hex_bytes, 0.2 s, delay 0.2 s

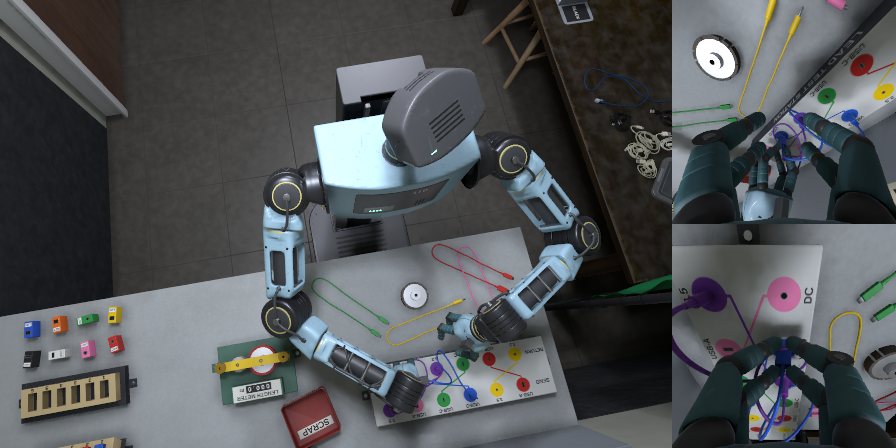R 193 1125 -128, 19 98 2, -18 1 98, 2, tips 19 -9 131, 19 9 131, -19 10 131, -19 -12 132. L 302 1044 -31, -17 97 -19, 74 0 -68, 38, tips 19 27 131, 19 -27 131, -19 -28 131, -19 27 131. Base. Camera 1209, 0 97 25, 100 0 0

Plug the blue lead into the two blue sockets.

805807816800800800FB3800800800800800800800800800800800800800800800800800800A78800800800800800800800800800800800800800800800
